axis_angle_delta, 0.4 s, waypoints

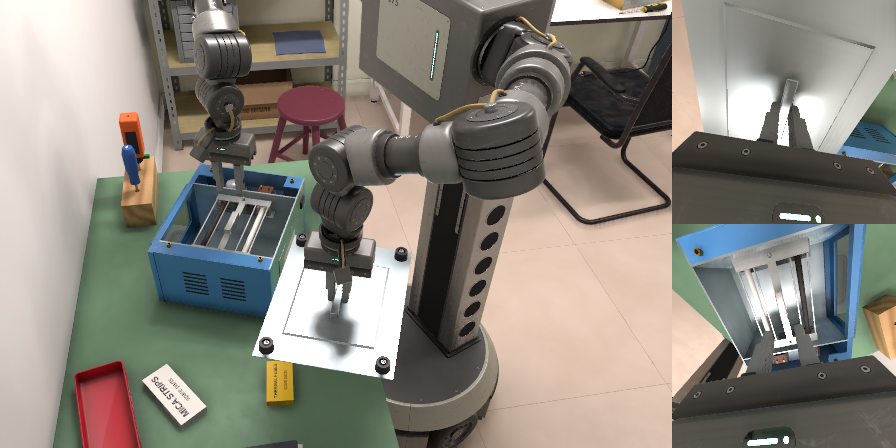R 512 -68 227, 0 0 -100, 73 -68 0, 30. L 471 290 216, 0 1 -100, 73 -68 0, 14. Base. Camera 879 905 1040, -40 -63 -67, -85 53 2

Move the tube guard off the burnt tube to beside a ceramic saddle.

right position: 0.9 1.2 -8.3
left position: 0.0 0.0 0.1; gripper: 0.0
base: 0.0 0.0 0.0
